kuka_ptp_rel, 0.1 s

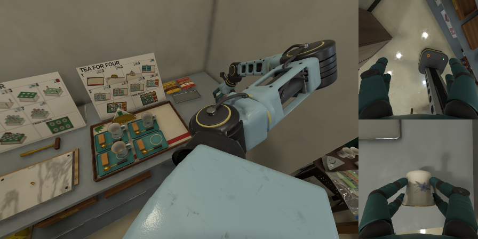R joints 66 131 -106 84 114 -42 80, 99 -742 888, 19 -22 -96, -73 -69 1, 39, tips 18 -27 130, 19 29 131, -19 33 131, -19 -33 131. L joints 58 88 -44 130 -82 101 -35, 346 330 1032, 0 0 -100, 22 -98 0, 112, tips 19 66 131, 19 -66 131, -19 -66 131, -19 66 131. Torso joints 701. Base. Head -67 49. Camera 82 -73 1399, 26 -60 -75, -92 -40 0

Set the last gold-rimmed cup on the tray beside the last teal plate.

R: PTP_REL {A1 -2.62, A2 -0.80, A3 2.92, A4 2.89, A5 -1.21, A6 -2.58, A7 2.50}
R: GRIP(24.7)
